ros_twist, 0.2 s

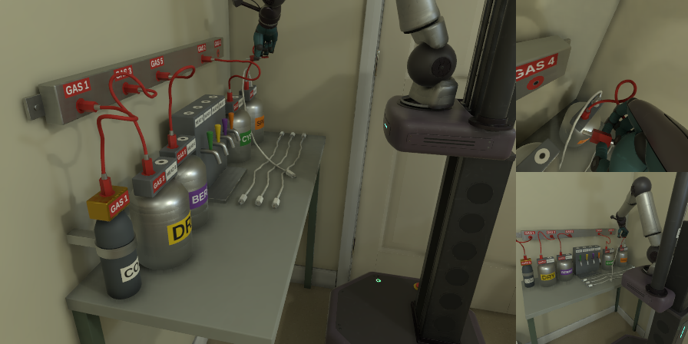R 569 -176 313, 16 10 -98, 25 -97 -6, 1, tips 18 37 105, 18 61 106, 6 45 63, -10 43 56, -22 42 51. Base. Camera 250 1084 508, 22 -88 -41, -97 -24 0

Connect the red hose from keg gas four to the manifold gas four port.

twist: {linear: {x: 0.008, y: 0.018, z: 0.012}, angular: {x: 0.64, y: 0.02, z: -0.26}}
gripper: {position: 0.000}
thumb: {thumb_x: 0.000, thumb_y: 0.000, thumb_z: 0.000}
index: {index_x: 0.000, index_y: 0.000, index_z: 0.000}
middle: {middle_x: 0.000, middle_y: 0.000, middle_z: 0.000}
ring: {ring_x: 0.000, ring_y: 0.000, ring_z: 0.000}
little: {little_x: 0.000, little_y: 0.000, little_z: 0.000}
cmd_vel: {linear: {x: 0.000, y: 0.000}, angular: {z: 0.00}}
